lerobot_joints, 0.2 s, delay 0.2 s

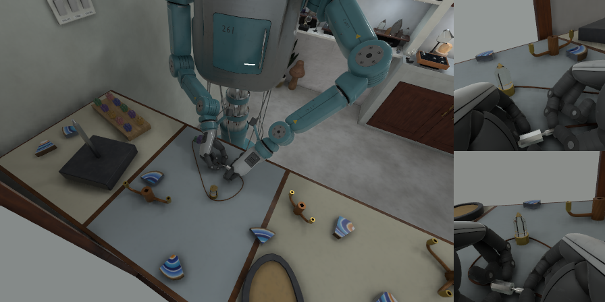R joints 14 4 -41 88 -18 -41 93, 488 37 818, 29 67 -68, 92 -40 -1, 0, tips 18 37 106, 19 53 108, 6 45 63. L joints 79 30 -123 84 5 -8 124, 495 61 817, -16 -49 -86, -95 31 0, 10, tips 18 -29 106, 18 -65 108, 6 -43 74. Torso joints 354. Base. Camera 895 113 1415, -63 -10 -77, -23 97 6
{"right_j1.pos": 13.7, "right_j2.pos": 3.6, "right_j3.pos": -41.1, "right_j4.pos": 88.4, "right_j5.pos": -18.1, "right_j6.pos": -40.6, "right_j7.pos": 93.2, "right_grip.pos": 0, "right_thumb_x.pos": 17.7, "right_thumb_y.pos": 37.2, "right_thumb_z.pos": 105.8, "right_index_x.pos": 18.9, "right_index_y.pos": 52.7, "right_index_z.pos": 108.5, "right_middle_x.pos": 6.4, "right_middle_y.pos": 45.3, "right_middle_z.pos": 62.9, "left_j1.pos": 79.2, "left_j2.pos": 30.2, "left_j3.pos": -122.6, "left_j4.pos": 83.8, "left_j5.pos": 5.1, "left_j6.pos": -8.0, "left_j7.pos": 123.6, "left_grip.pos": 11, "left_thumb_x.pos": 17.9, "left_thumb_y.pos": -28.7, "left_thumb_z.pos": 106.0, "left_index_x.pos": 17.6, "left_index_y.pos": -64.6, "left_index_z.pos": 107.6, "left_middle_x.pos": 6.4, "left_middle_y.pos": -43.4, "left_middle_z.pos": 73.8, "t1.pos": 354.1, "forward.pos": 0.0, "left.pos": 0.0, "turn_left.pos": 0.0}

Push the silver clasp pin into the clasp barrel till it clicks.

{"right_j1.pos": 13.7, "right_j2.pos": 3.5, "right_j3.pos": -41.1, "right_j4.pos": 88.1, "right_j5.pos": -18.2, "right_j6.pos": -40.4, "right_j7.pos": 93.3, "right_grip.pos": 0, "right_thumb_x.pos": 20.8, "right_thumb_y.pos": 52.3, "right_thumb_z.pos": 97.5, "right_index_x.pos": 23.0, "right_index_y.pos": 35.9, "right_index_z.pos": 95.5, "right_middle_x.pos": 6.4, "right_middle_y.pos": 45.3, "right_middle_z.pos": 63.7, "left_j1.pos": 79.1, "left_j2.pos": 30.2, "left_j3.pos": -122.7, "left_j4.pos": 83.6, "left_j5.pos": 5.1, "left_j6.pos": -8.0, "left_j7.pos": 123.7, "left_grip.pos": 1, "left_thumb_x.pos": 17.9, "left_thumb_y.pos": -33.7, "left_thumb_z.pos": 106.0, "left_index_x.pos": 18.3, "left_index_y.pos": -56.4, "left_index_z.pos": 107.6, "left_middle_x.pos": 6.4, "left_middle_y.pos": -43.5, "left_middle_z.pos": 74.1, "t1.pos": 353.9, "forward.pos": 0.1, "left.pos": 0.0, "turn_left.pos": 0.0}
